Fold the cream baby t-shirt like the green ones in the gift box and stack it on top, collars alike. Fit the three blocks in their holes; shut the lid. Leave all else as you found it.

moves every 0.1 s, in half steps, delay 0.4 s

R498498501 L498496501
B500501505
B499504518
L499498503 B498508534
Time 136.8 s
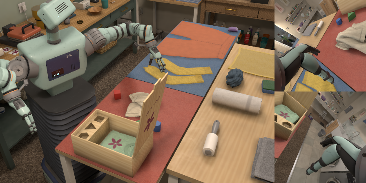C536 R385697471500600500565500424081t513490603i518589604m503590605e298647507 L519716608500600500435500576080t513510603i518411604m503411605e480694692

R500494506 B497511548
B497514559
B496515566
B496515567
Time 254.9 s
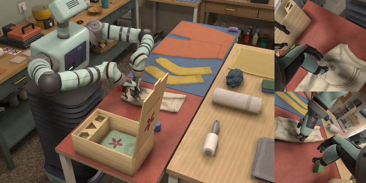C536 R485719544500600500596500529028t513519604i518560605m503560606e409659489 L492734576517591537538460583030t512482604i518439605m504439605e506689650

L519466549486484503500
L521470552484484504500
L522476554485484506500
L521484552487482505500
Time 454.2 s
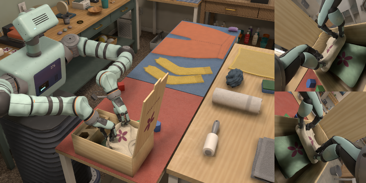C536 R463722475506600499599494488003t513528606i518543606m503545606e379648443 L475721497504600496434506575003t512467605i519452606m503450605e478685589

R480524513500500504500 L481524512503500505500
R482522509500500504500 L482522509503500505500
R484522508500500504500 L484520508504500503500
R487520509500500504500 L487518509
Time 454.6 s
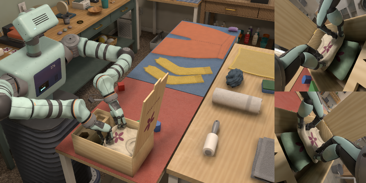C536 R459727477503600500599497488003t513528606i518543606m503544606e379650442 L471727500502600498434503575003t512467605i519452606m503450605e478688589

R489516508 L489516508503500501500
R489510506501500502500 L490512507
R493504504 L494506505501500502500
hold
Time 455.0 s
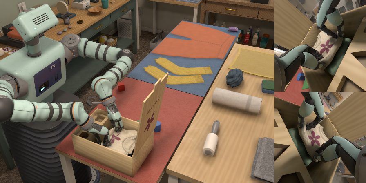C536 R455733479499600500599501488003t513528606i518543606m503544606e381653441 L467733501500600500434500575003t512467605i519452606m503451605e478691590

hold
hold
hold
hold
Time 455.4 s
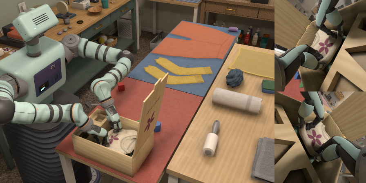C536 R454735479499600500599501488003t513528606i518543606m503544605e381654441 L466735502499600501434499575003t512467605i519452606m503451605e478692590

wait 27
R499502503 L499502503501500502500
R501506502499500503500 L501506502
R500508500 L501508502503500501500m501508497
R500508500501500502500 L501508502
R500506500501500502500
L503506501501500502500
hold
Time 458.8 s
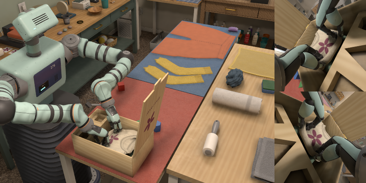C536 R454735479498600500599502488003t513527606i518542606m503544605e382654441 L466735502498600501434498575003t512467605i519452606m503451605e478692589

hold
hold
Rt502527489i498485493m501493497 Lt503477490i498514494m500506498
Rt501513495i499498498m500503499 Lt502492496i499503498m500499499
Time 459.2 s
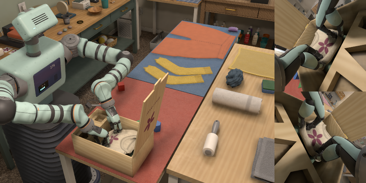C536 R454736479497600501599503488003t513527606i518542606m503544605e382654441 L466736502498600502434497575003t512467605i519453605m503451605e477692589

Rt499497498i500513501m500513500 Lt501508499i499491499m500491500
Rt499491499i500517501 Lt501514500i499487500m500488501
Rt499489499i500520499m500516500 L501504502t500515499i499486500m501488501
R502504499t499489500i500519499m500514501 Lt500512500i499486501m501489502
R502504499t500496500i500516499m500512501 Lt500505500i499488501m501490502
Ri500512499m500509501 Lt500501500i500489501m500492502
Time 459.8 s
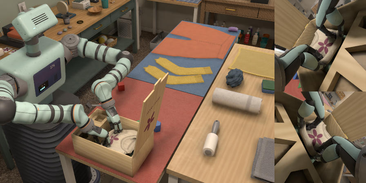C536 R454736479497600501599503488012t513525604i518548605m504552604e382654441 L466736502498600502434497575013t513473604i518449604m503447604e477693589

Rt500502500i500509500 Lt500499500i500492501m500492502
Ri500505501m499506502
Rt500501500
Ri500501501m499504502 Lm499495502
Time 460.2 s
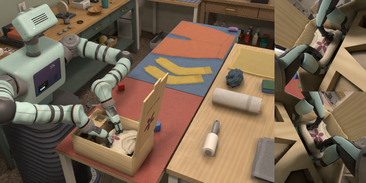C536 R454736479497600501599503488034t512517604i518564604m504562604e382654441 L466736502498600502434497575032t513484604i517439604m504440604e477693589

Ri500500501m500504502 Li501497501
Ri500499501m500503502
Ri500498501 Li501498501
Ri500497501m500503503 Lm500496502
Ri500497501m500503503 Li501498501
Ri501497501 Li501498501
Ri501496500m500503502 Li500499500m499496502
R500500500 L500498500i500499500
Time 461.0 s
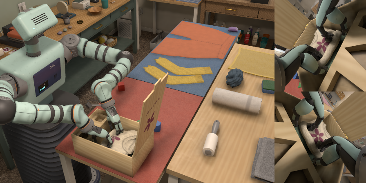C536 R454736479498600500599503488032t512518604i517564606m503561606e382654441 L466736502498600502434497575032t513483604i518438606m504439605e478692589

R500490500i500496500 L502490499m499496502
R500478500i500497500 L502476499
R500464500m499503500e493472508 L502464499
R501456502i500500499m500500499 L501456502i500502500m500501500
R499452503499500498500i500501499m500498498 L499452503499500498500m501503499
R499452503498500496500m500497498 L499454503496500497500m501504498
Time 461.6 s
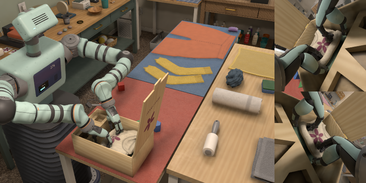C536 R455735479497600501599503488031t512518604i518560606m504562607e381653441 L467735502498600502434497575033t513483604i518437606m503437606e478691589

R501456502 L501456502496500497500
R500462500501500497500 L501462502
R500468500501500497500 L500468500499500498500
R501478502 L498478501
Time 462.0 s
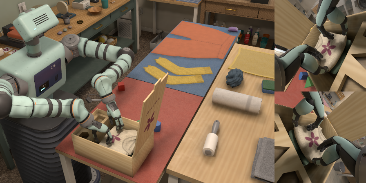C536 R455726479498600500599502488031t512518604i518560605m503562606e378647443 L467725501499600502434498575032t513483604i518439606m503437607e478685589

R499490503
L499496503
hold
hold
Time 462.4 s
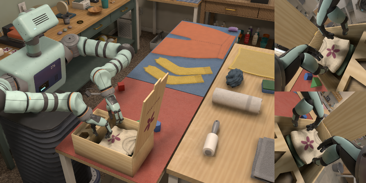C536 R456718478500600500599500488030t512518604i518560605m503561605e375644443 L468718501500600500434500575031t513483604i518439606m504439605e479681589

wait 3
L498500501
hold
hold
L499496503
R499494503 L499494503
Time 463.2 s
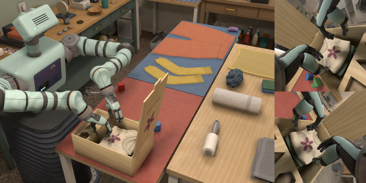C536 R456718478500600500599500488030t512518604i518560605m503561605e375644443 L468718501500600500434500575031t513483604i518439606m504439605e478681589

R499488503499500498500 L499486503497500499500
R498480501 L498478505
R498474501499500498500 L499472507499502498500
R498470501498500496500 L500468509499502498500
R500468500 L504466512496502497500
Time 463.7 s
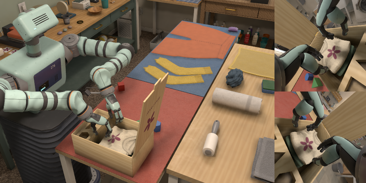C536 R456717478500600500599500488030t512518604i518560605m503561605e375644443 L468718501500600500434500575031t513483604i518439606m504439605e479680589

R500466500501500497500 L507468517
R499466498501498497500 L508474520497502499500
R500468496499498498500 L510480524498504496500
R502470495499498498500 L512484532498508496500
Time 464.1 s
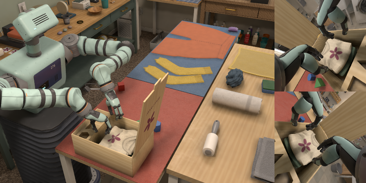C536 R456712478502600499599498488030t512518604i518560605m503561605e373642443 L468712502501600499435502576031t513483604i518439606m504439605e479677591

R501470493499496498500 L519486540497508499500
R500472491499496498500 L522488547497508499500
R499474489499496498500 L525490552499508498500
R501476488 L527492556499506498500
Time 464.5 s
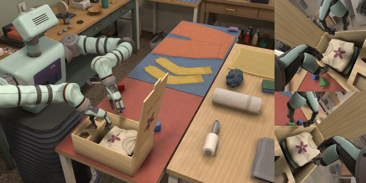C536 R456706477503600500599497489030t512518604i518560605m503561605e369640443 L470707507503600497437505578031t513483604i518439606m504439605e480675597

R500478487500496500500 L528492558497506499500
R498482488 L527494556497506499500
R499486489500498500500e496498500 L525496552499506498500
R499490489499498498500e496496502 L522496547
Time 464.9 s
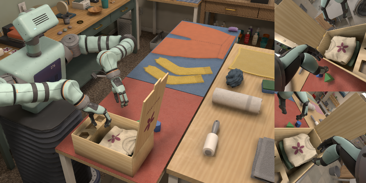C536 R456700474505600499600495492030t512518604i518560605m503561605e366640443 L476705517504600495442507581031t513483604i518439606m504439605e481677611

R499492489 L518496538500504500500
L509496522
hold
L498498501
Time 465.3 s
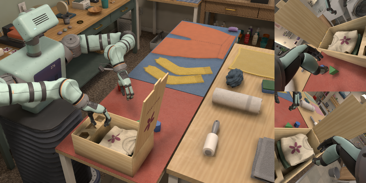C536 R457697471505600500600495494030t512518604i518560605m503561605e364639443 L482704528505600493446509584031t513483604i518439606m504439605e480678624

hold
R498496501 L500500500t500503500i500497499m500497500
L507506496t500508500i500491499m500491500
L514516493500502500500t500513500i500487500m500486500
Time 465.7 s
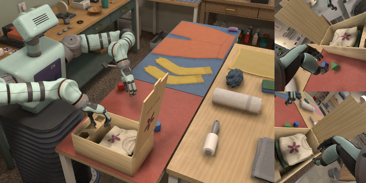C536 R457697470505600499600495494030t512518604i518560605m503561605e364639443 L484704532504600493447509584031t513483604i518439606m504439605e479678628

L520524487500504500500i500489500m500489500
L523530484503506501500
L525536483503506501500
L523540484500506500500i500499500
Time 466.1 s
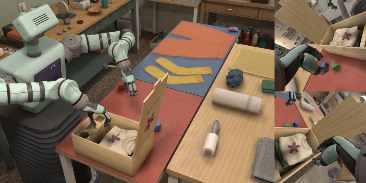C536 R457697470505600499600495494030t512518604i518560605m503561605e364639443 L485706532504600493447508585040t513487604i518434605m504434605e479680627

L521544484500506500500
L519546484503506501500
L513548486503506501500
L510546488
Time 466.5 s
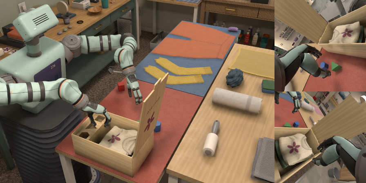C536 R457697470505600499600495494030t512518604i518560605m503561605e364639443 L491713528503600494451507587057t513495604i518426605m504426605e480686624

L506544490500502500500
L503540489500502500500
L501534493500502500500
L500526496
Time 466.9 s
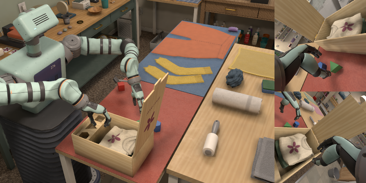C536 R457697470505600499600495494030t512518604i518560605m503561605e364639443 L495724524502600496455505589058t513496604i518425605m504426605e480693620

L497514499
hold
hold
L498496501
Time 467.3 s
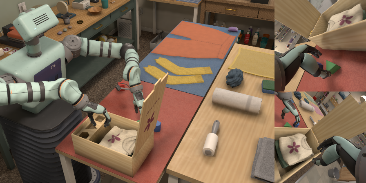C536 R457697470505600499600495494030t512518604i518560605m503561605e364639443 L496733522501600496456504590058t513496604i518425605m504426605e479698619

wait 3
L498496501
hold
L498496501
hold
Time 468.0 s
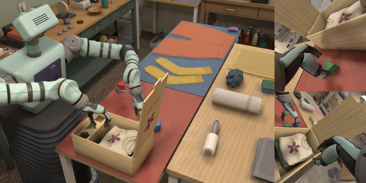C536 R457697470505600499600495494030t512518604i518560605m503561605e364639443 L496734522502600496456504590058t513496604i518425605m504426605e479698618

hold
L498502501
L498510501500502500500
L497516499
L499518498
L499518498501500497500
L497518499
L498516501
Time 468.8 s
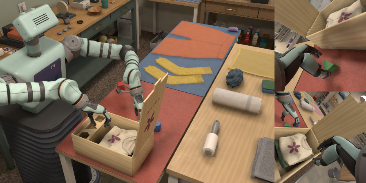C536 R457697470505600499600495494030t512518604i518560605m503561605e364639443 L496736522502600496457504590058t513496604i518425605m504426605e479699618

L498512501
L498506501
hold
hold
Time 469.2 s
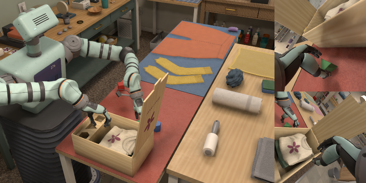C536 R457697470505600499600495494030t512518604i518560605m503561605e364639443 L496741521503600496457504590058t513496604i518425605m504426605e478702618

hold
Lt500493500i500506500m500505500
hold
Lm500505500
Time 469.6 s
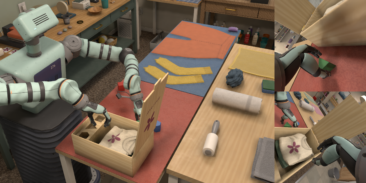C536 R457697470505600499600495494030t512518604i518560605m503561605e364639443 L496743521503600496457504590058t513496604i518425605m504426605e478703618

Lt500495500i500505500m500505500
Lt500496500i500505500m500505500
Lt500496500i500505500m500505500
Lt500496500i500505500m500505500
Lt500496500i500505500m500505500
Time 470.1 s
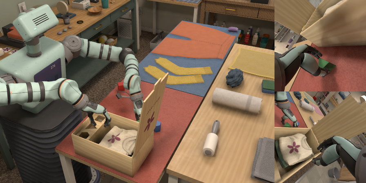C536 R457697470505600499600495494030t512518604i518560605m503561605e364639443 L496743521503600496457504590045t513489604i518431605m504431605e478703618

Lt500496500i500505500m500505500
Li500505500m500505500
Lt500501500i500505500m499500500
Li500505500m500499500
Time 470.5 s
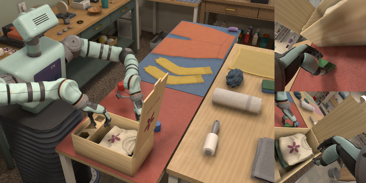C536 R457697470505600499600495494030t512518604i518560605m503561605e364639443 L496742521503600496457504590035t513485604i518438605m504437605e478703618

Lt500501500i500505500
Lt500497500i500501500m500502500
Lt500492499i500502499m500504499
Lt501490499i499503499m500505499
Lt500492499m500503499
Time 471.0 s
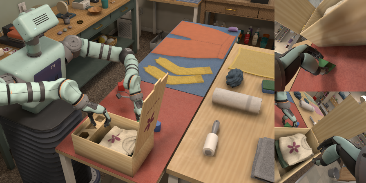C536 R457697470505600499600495494030t512518604i518560605m503561605e364639443 L496742521503600496457504590033t513486604i518442606m503439606e478703618

Lt500494499m500503499
Li500504499
hold
hold
hold
